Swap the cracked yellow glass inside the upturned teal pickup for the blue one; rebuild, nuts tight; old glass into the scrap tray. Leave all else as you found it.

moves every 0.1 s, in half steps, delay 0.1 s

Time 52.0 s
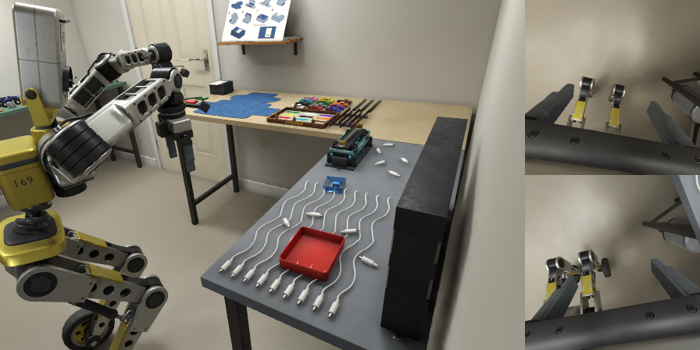C527 R443596455500600500557500418110e417557390 L419589536500600500558500418110e359546574

hold
R500496500 L500496500
R500484500e500484500 L500484500e500484500
R500468500e500468500 L500468500e500466500
R500454500e500456500 L500454500e500456500
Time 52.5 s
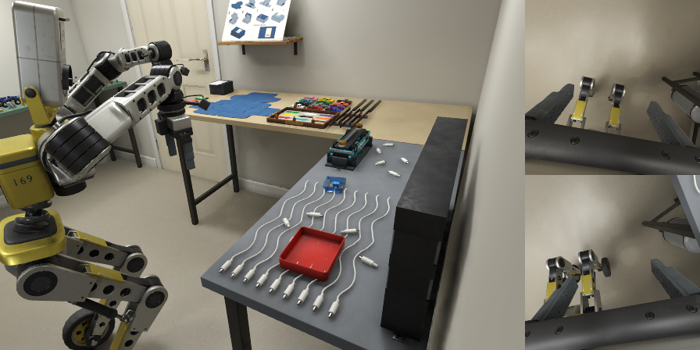C527 R443593455500600500557500418110e417554390 L419585536500600500558500418110e359543574

R500448500e497452501 L500446500e501454498
R500450500e497452501 L500448500e501454498
R500454500e500456500 L500454500e500456500
R500456500e500456500 L500458500e500456500
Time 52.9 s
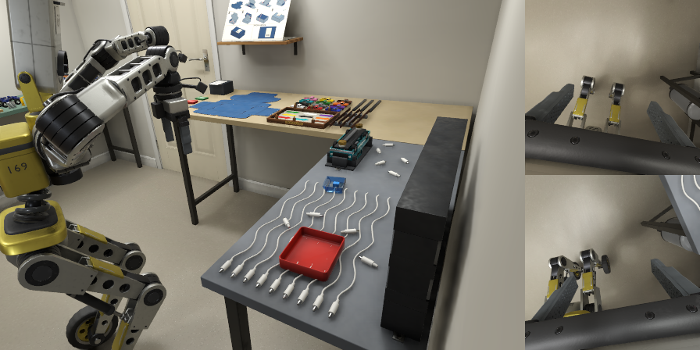C527 R443582455500600500557500418110e417543390 L419574536500600500557500418110e359533574

R500458500e500456500 L500458500e500456500
R500458500e500456500 L500458500e500456500
R500460500e500460500 L500462500e499458502
R500470500e503466499 L500472500e500462504
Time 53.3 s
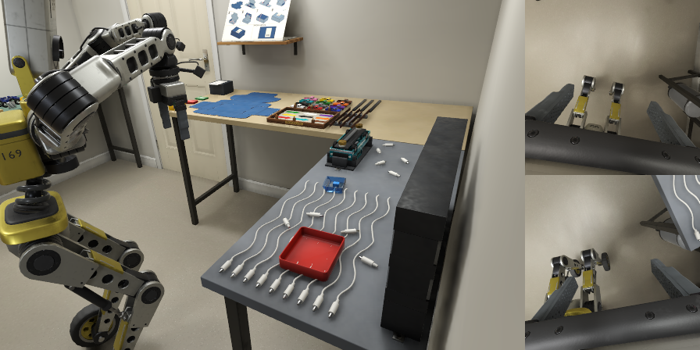C527 R443572455500600500557500418110e417534390 L419565536500600500557500418110e359523574

R500486500e503480497 L500486500e500478504
hold
hold
hold
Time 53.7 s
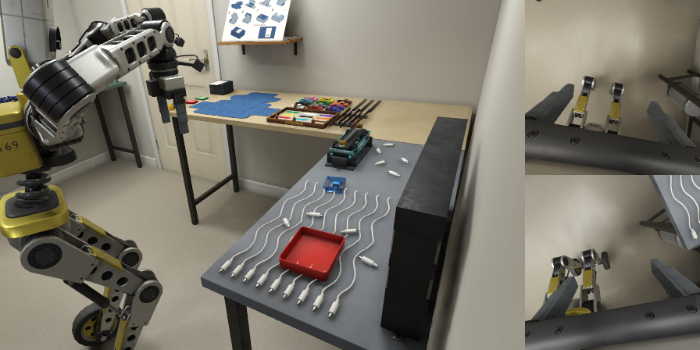C527 R443571455500600500557500418110e417532390 L419563536500600500558500418110e359521574

hold
hold
B504500493
B513500480
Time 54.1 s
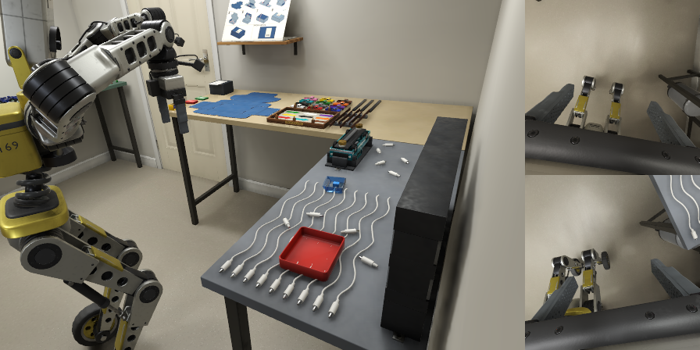C527 R443571455500600500557500418110e417531390 L420563536500600500557500418110e360521574

B523499463
R504502499 L504502499 B532498449
B539498439
R501500498 B543498433
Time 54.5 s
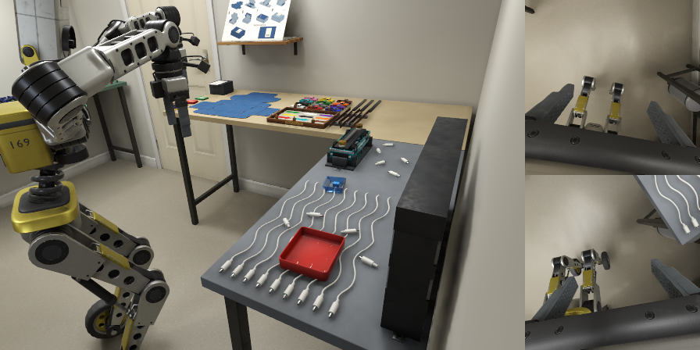C527 R449571446500600500545500411110e414532385 L437563530500600500545500411110e384520576

B543498432
B540498436
B534498445
B527498457
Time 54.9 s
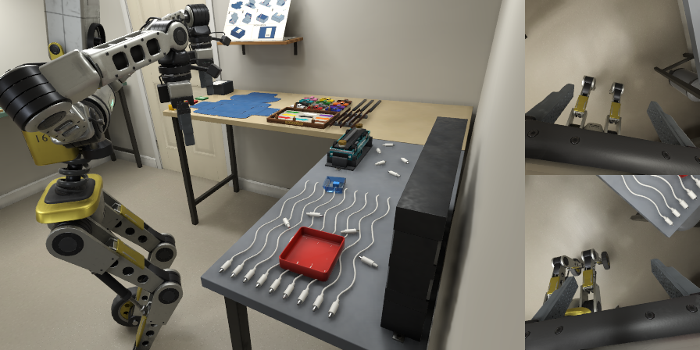C527 R456571433500600500527500404110e409532380 L460563518500600500527500404110e416521574

L498498500 B517499472
B507500488
R498498502 L496498502 B503500494
B506500487
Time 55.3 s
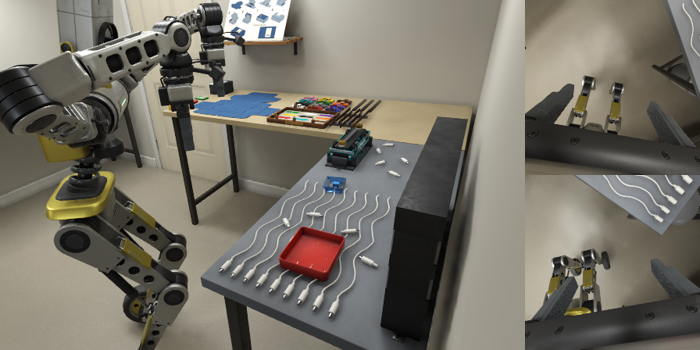C527 R457571429500600500521500402110e408532379 L466563514500600500521500402110e425520572

B512500475
B518499465
L502500498 B523499455
R500502498 B527499447
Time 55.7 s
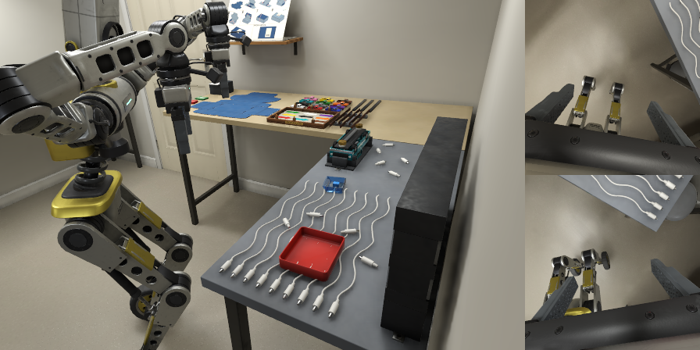C527 R457571422500600500511500401110e403532377 L474563505500600500512500401110e439520567

B531499439
B534498433
B536497428
R499500498 B538497424
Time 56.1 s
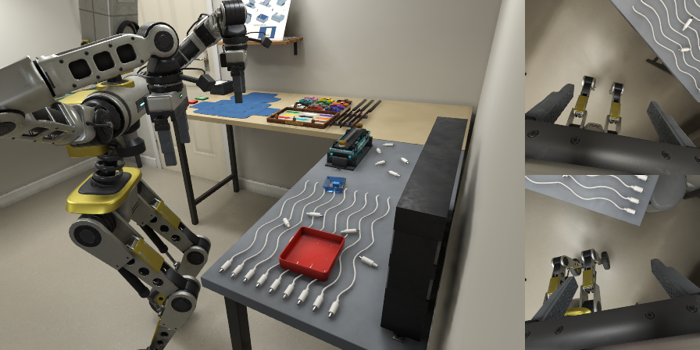C527 R454571407500600500492500400110e393532373 L488563485500600500492500400110e466520552

L499500498 B539497421
B540497420
B540497421
B539497422
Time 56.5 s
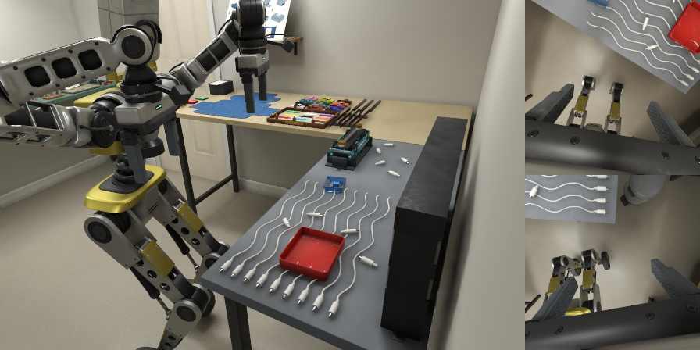C527 R448571390500600500468500405110e380532372 L499563458500600500468500405110e494520528

B537498425
B534498430
B532498436
B529498443
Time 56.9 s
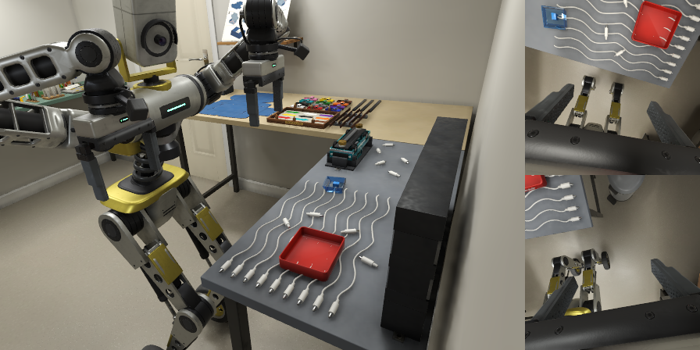C527 R438571377500600500449500414110e368532374 L503563432500600500449500414110e513521502

B525499450
B520499459
R500498503 L500498503 B515499469
B510500479
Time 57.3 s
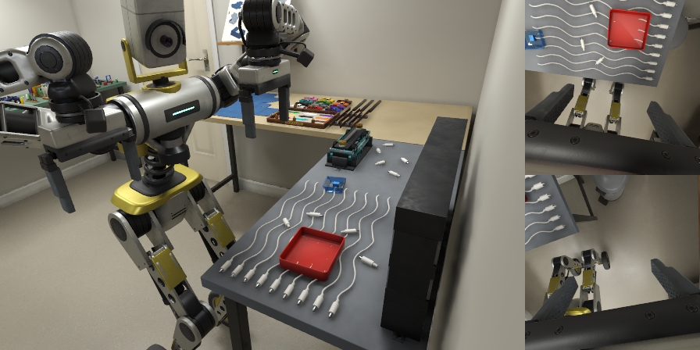C527 R432571370500600500438500422110e362532376 L503563416500600500438500421110e522520485

R502500501 B505500489
R502500501 L500500503
hold
hold
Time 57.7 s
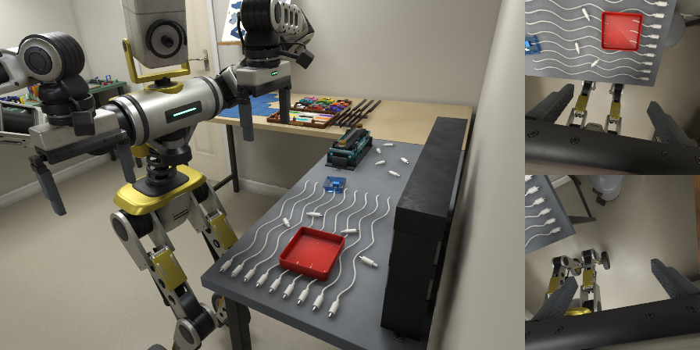C527 R431571369500600500436500423110e361532377 L502563414500600500437500423110e523520482

hold
hold
E509505
E533516
E566532
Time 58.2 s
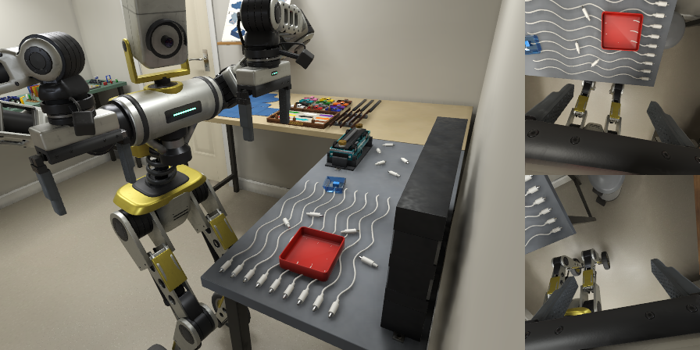C527 R431571369500600500437500423110e361532377 L502563414500600500437500423110e523521482

E599547
E623559
E633564
E628562
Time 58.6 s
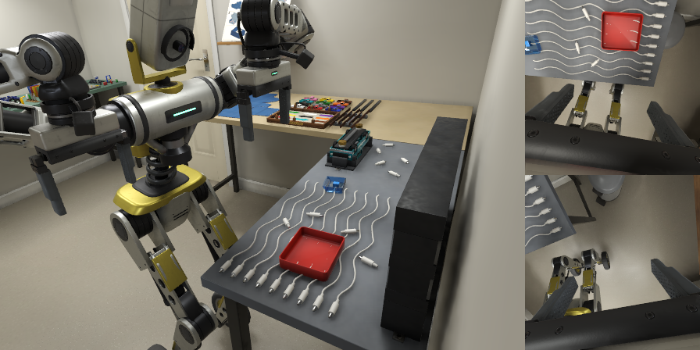C527 R431571369500600500436500423110e361532377 L502563414500600500437500423110e523521482

E608552
E575536
hold
hold
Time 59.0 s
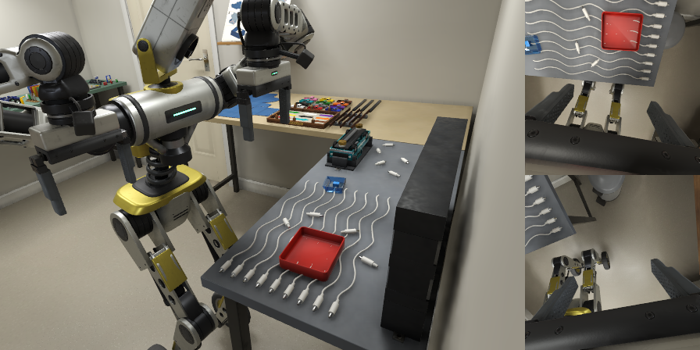C527 R431571369500600500436500423110e361532377 L502563414500600500437500423110e523521482

hold
hold
hold
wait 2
L510506516500500500497
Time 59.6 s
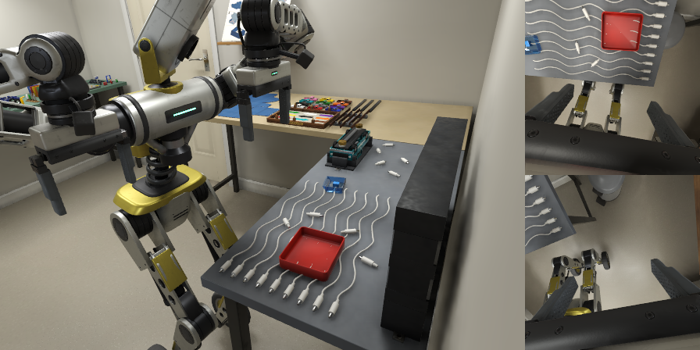C527 R431571369500600500436500423110e361532377 L502563414500600500437500423110e523521482

L521512535500500500492
L535520555
L544526569500502500494
L550530579
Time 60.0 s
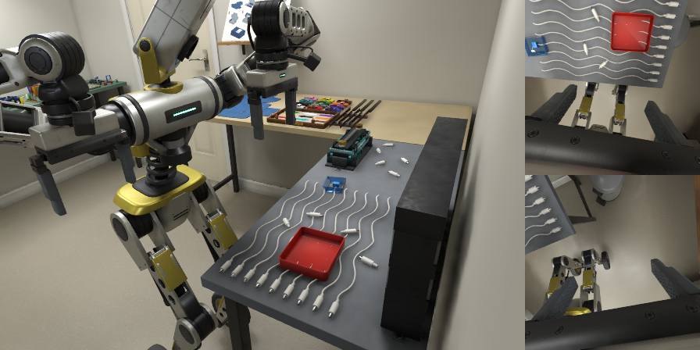C527 R431571369500600500436500423110e361532377 L509567425500600500436500423096e530523493

L552530583500502500493e538520587
L552530585e530520589
L552530585502502500494e526526589
L552530583e520532588
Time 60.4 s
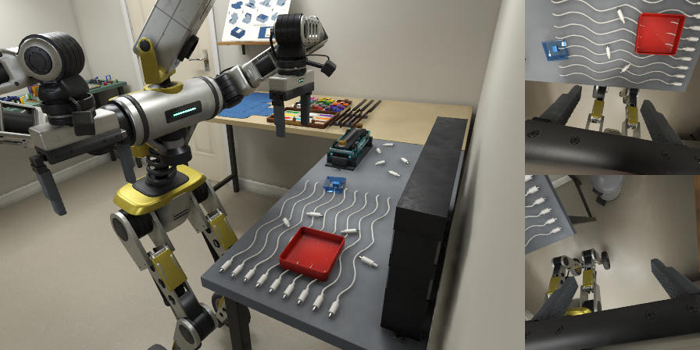C527 R431571369500600500437500423110e361532377 L520574443500600499435500424083e538528513

L554532583502502500494e514536588
L552530583e508538590
L552530585500500500494e502540588
L552532585e496544586
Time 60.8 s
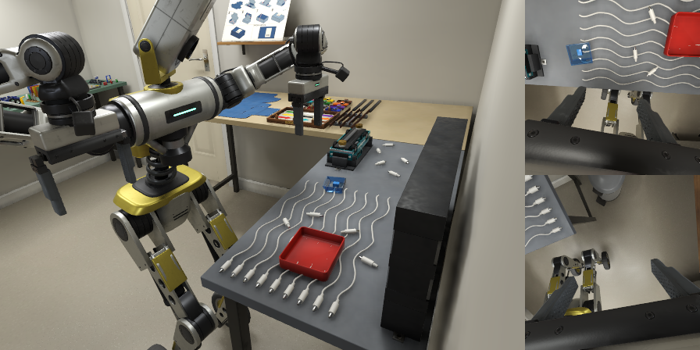C527 R431571369500600500437500423110e361532377 L532580462500600499435500424071e540537533

L552532583502502500493e490544582
L552532583e484544578
L552530583500502500494
L552530585
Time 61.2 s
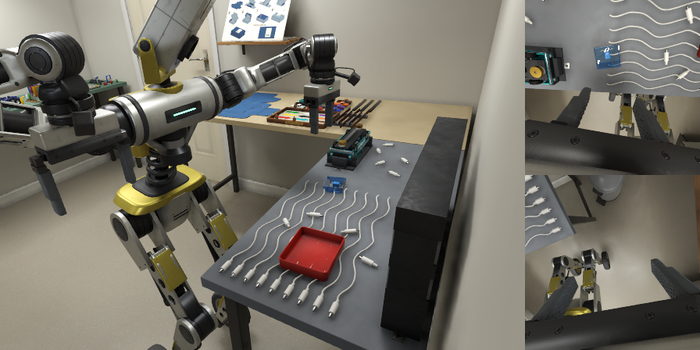C527 R431571369500600500436500423110e361532377 L543587480500600500434499425058e536547550

L554530585502502498494
L554530583
L552532581500500500495
L550530579500500500500
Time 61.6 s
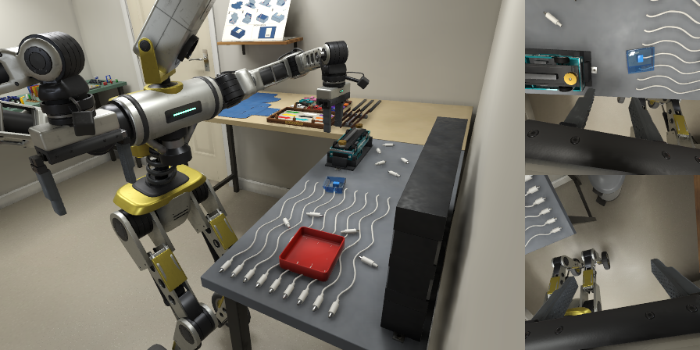C527 R431571369500600500436500423110e361532377 L555594498500600500433500426047e529556564

L546526575502502500497
L537520559
L527516541
L513508522
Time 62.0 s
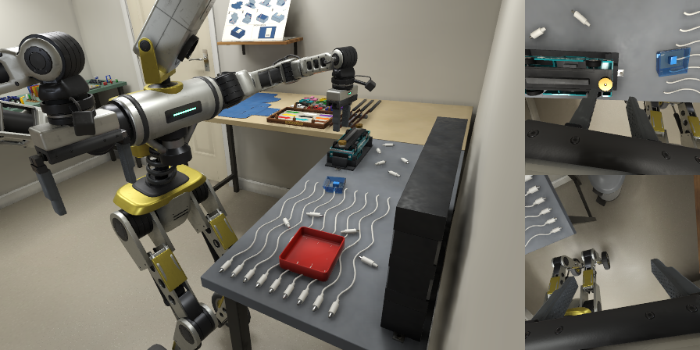C527 R431571369500600500436500423110e361532377 L563599511500600500432500427044e524561570

L504502506
hold
hold
L502516498500504500495
L504534496500508500492
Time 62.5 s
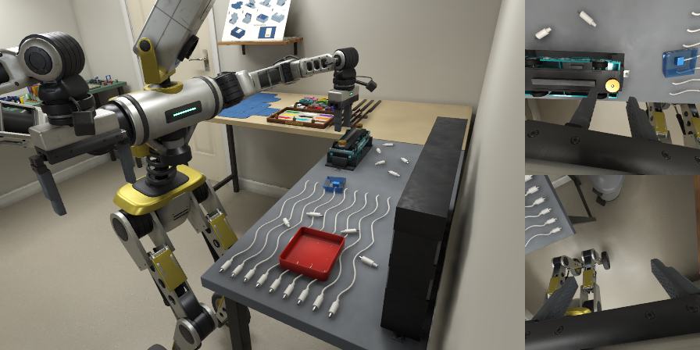C527 R431571369500600500437500423110e361532377 L563600512500600500432500427043e524561570

L502546498500506500500
L502546500498504500500
L502538500
L500526500
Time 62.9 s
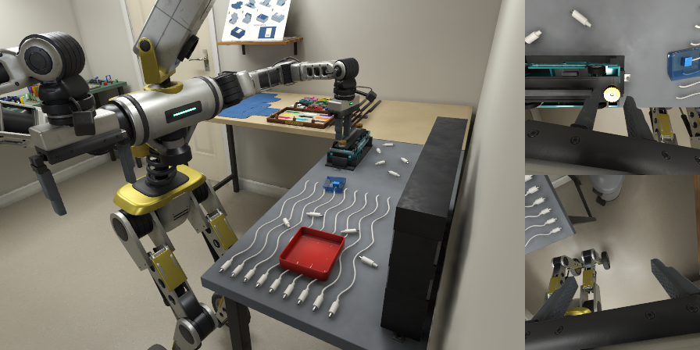C527 R431571369500600500437500423110e361532377 L564609511500600500429500430036e523562571

L500516500
L500510500
hold
hold
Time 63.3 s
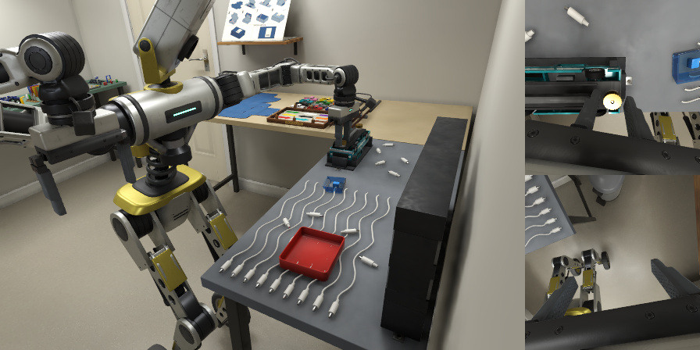C527 R431571369500600500436500423110e361532377 L564612511500600500429500430036e523563571

L500500500500500500464
hold
hold
hold
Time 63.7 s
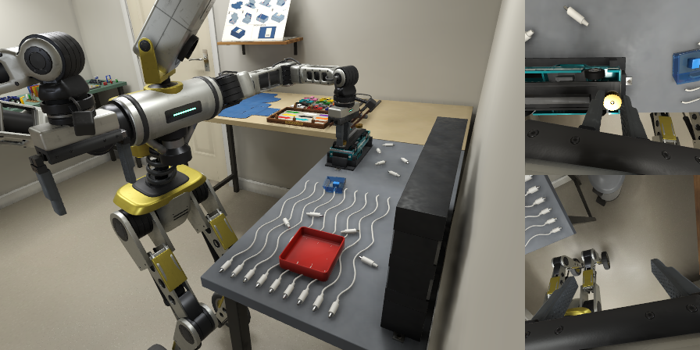C527 R431571369500600500436500423110e361532377 L564612511500600500429500430024e523563571

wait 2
L500500500500450500500
L500500500500402500500
L500500500500382500500
L500500500500380500500
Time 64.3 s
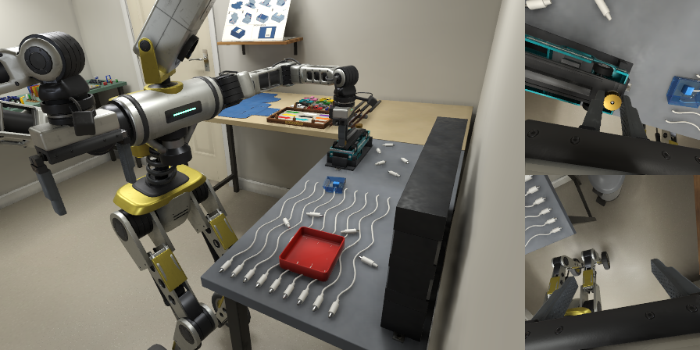C527 R431571369500600500437500423110e361532377 L564612511500600500478500402024e523563571

L500500498500380500500
L500500498500380500500
L500500498500380500500
L500500500500380500500
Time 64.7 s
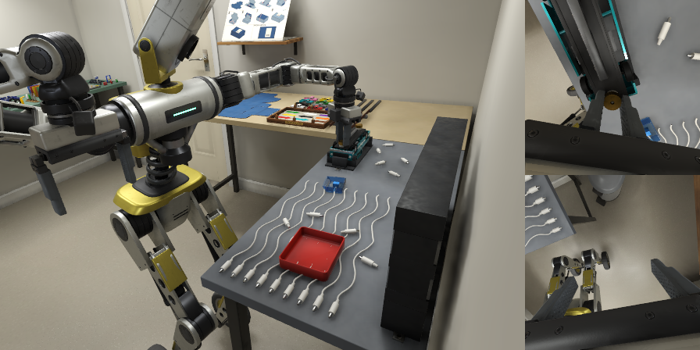C527 R431571369500600500437500423110e361532377 L564612511500600500563500422024e523563571

L500500498500380500500
L500500498498380500500
L500500498498380500500
L500500500500380500500
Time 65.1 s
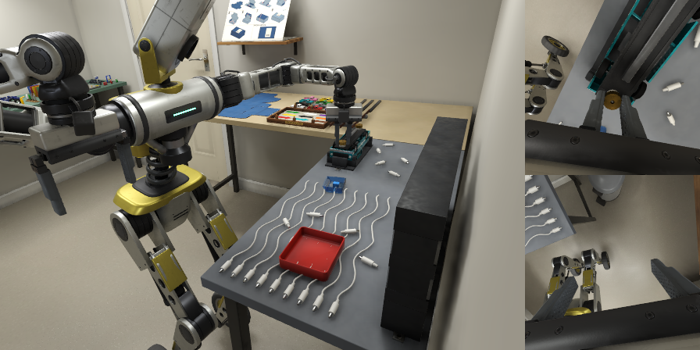C527 R431571369500600500436500423110e361532377 L564612511500600500600500500023e523563571

L500500500500380500500
L500500500500380500500
L500500500500380500500
L500500500500380500500
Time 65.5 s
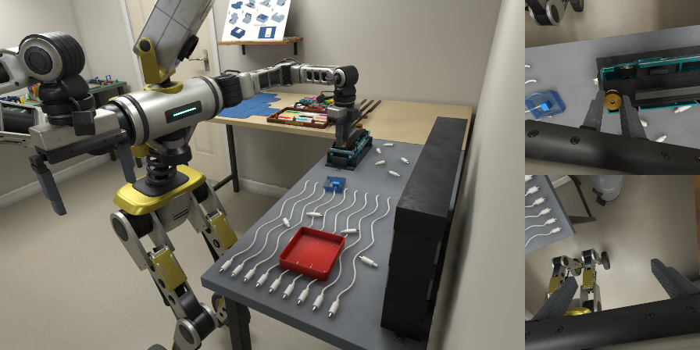C527 R431571369500600500436500423110e361532377 L564612511500600500563500578023e523563571

L500500500500382500500
L500500500500382500500
L500500500500380500500
L500500500500380500500
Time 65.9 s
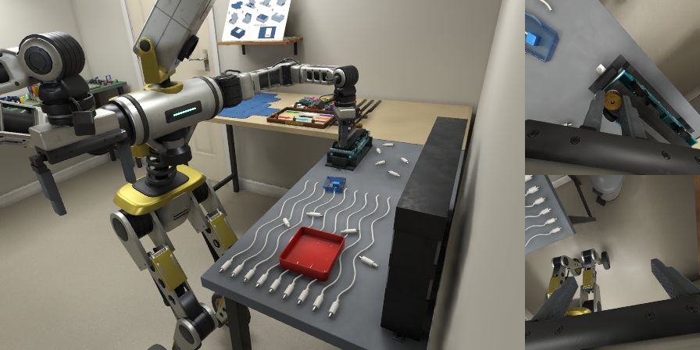C527 R431571369500600500436500423110e361532377 L564612511500600500480500598023e523563571

L500500500500380500500
L500500500500380500500
L500500500500380500500
L500500500500380500500
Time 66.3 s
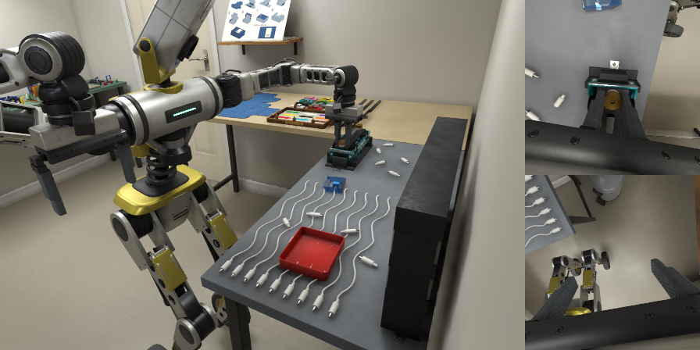C527 R431571369500600500436500423110e361532377 L564612511500600500411500546023e523563571

L500500500500380500500
L500500500500396500510
L500500500500478500500
L500500500500568500500
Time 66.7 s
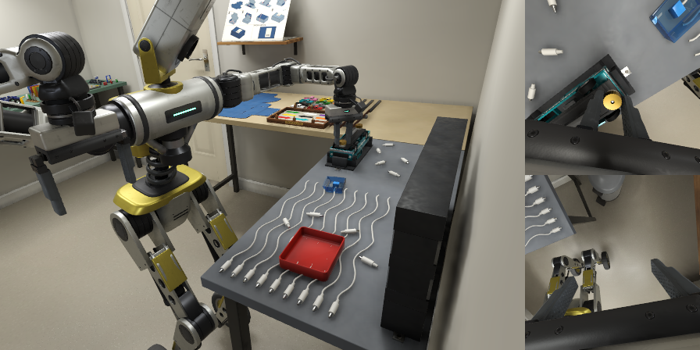C527 R431571369500600500436500423110e361532377 L564612511500600500401500488033e523563571

L500500500500612500500
L500500500500620500500
L500500500500620500500
L500498498500620500500
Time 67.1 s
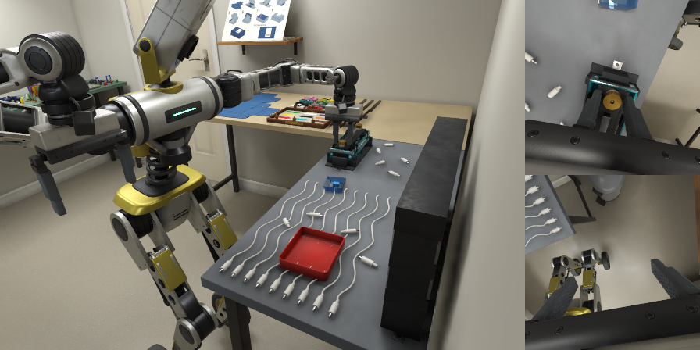C527 R431571369500600500436500423110e361532377 L564612511500600500426500567033e523563571

L500498498500620500500
L500500500500620500500
L500500502500620500500
L500500500500618498500
